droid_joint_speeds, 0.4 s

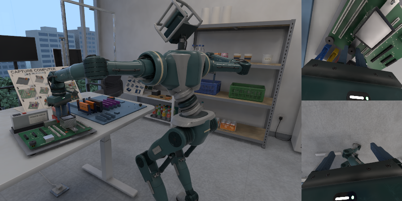R joints 94 134 -78 131 -82 102 -118, 140 -498 167, 1 1 -100, -91 -42 -2, 110. L joints 68 103 -82 92 95 -77 -159, 291 608 64, 1 -1 -100, -52 85 -1, 23. Torso joints 291. Base. Camera -645 826 413, 72 -64 -28, -66 -75 3

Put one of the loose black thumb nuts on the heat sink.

[0.00, 0.00, 0.00, 0.00, 0.00, 0.00, 0.00, 0.00, -0.03, 0.00, 0.03, 0.00, 0.00, -0.01, 0.52, 0.70, 0.000, 0.000, 0.000, 0.000]
